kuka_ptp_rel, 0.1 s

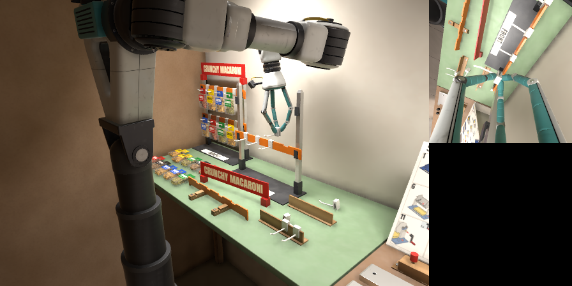R joints 78 19 -82 77 -107 98 -119, 555 -28 246, -1 -15 -99, 100 -8 1, 8, tips 0 -17 200, 6 3 200, -5 4 200. Torso joints 527. Base. Camera -286 -737 572, 58 75 -32, 78 -63 -6

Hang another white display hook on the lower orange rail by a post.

PTP_REL {A1 -0.26, A2 -0.17, A3 -0.47, A4 -1.02, A5 -0.54, A6 -0.60, A7 -1.15}
GRIP(0.0)
